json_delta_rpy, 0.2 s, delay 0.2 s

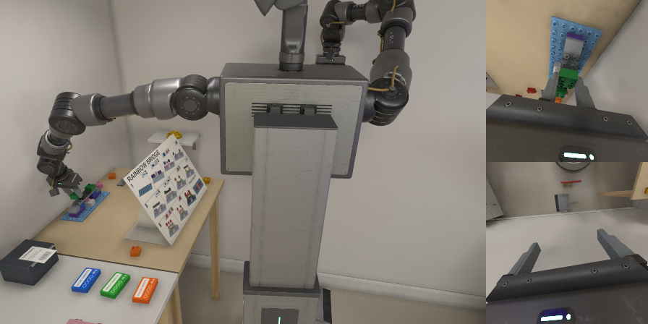R 562 -205 492, 0 0 -100, 0 100 0, 110. L 295 807 91, 41 -4 -91, 10 99 0, 31. Base. Camera -845 89 833, 89 3 -45, 4 -100 1

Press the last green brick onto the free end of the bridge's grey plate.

{"left": {"position": {"x": 0.0, "y": -0.7, "z": -5.4}, "grip": 0.00}}
